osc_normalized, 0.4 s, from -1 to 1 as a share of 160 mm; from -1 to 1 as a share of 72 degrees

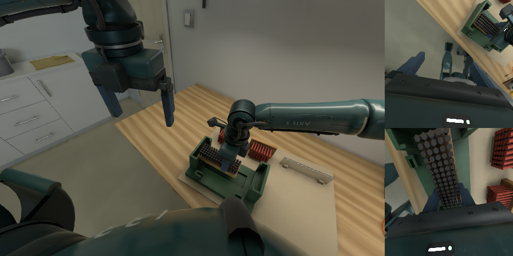R 401 -30 893, 0 0 -100, 95 -30 0, 45. L 305 178 1137, 0 0 -100, 0 -100 0, 110. Base. Camera 109 20 1322, 69 18 -70, 25 -97 0

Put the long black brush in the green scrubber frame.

[0.000, 0.003, -0.090, 0.000, 0.001, -0.010, 0.34, 0.000, 0.000, 0.000, 0.000, 0.000, 0.000, -1.00, 0.000, 0.000, 0.000]
